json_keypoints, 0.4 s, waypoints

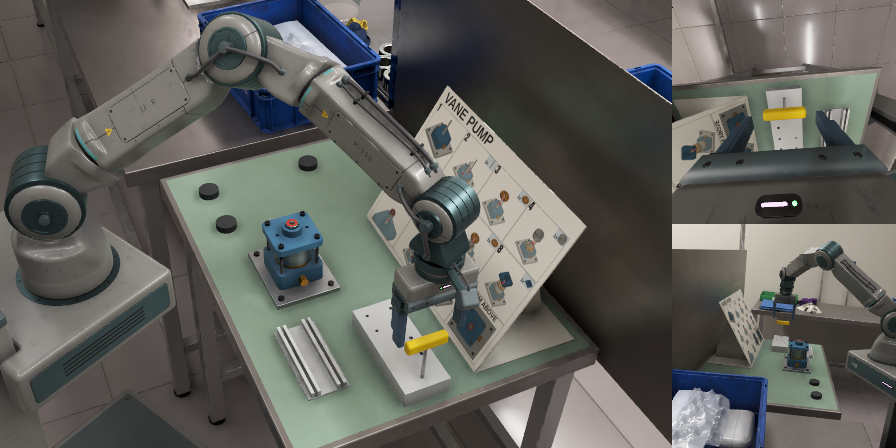R 295 -549 146, 0 1 -100, -89 45 0, 90. Base. Camera -439 -954 1047, 60 47 -65, 63 -78 1
{"arm": {"points": [294.5, -550.3, 265.9, 343.8, -573.8, 145.8, 245.7, -524.3, 146.1]}, "base": [0.0, 0.0, 0.000]}

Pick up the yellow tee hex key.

{"arm": {"points": [294.4, -548.6, 231.7, 342.9, -573.2, 111.5, 245.0, -523.4, 111.9]}, "base": [0.1, 0.0, 0.000]}
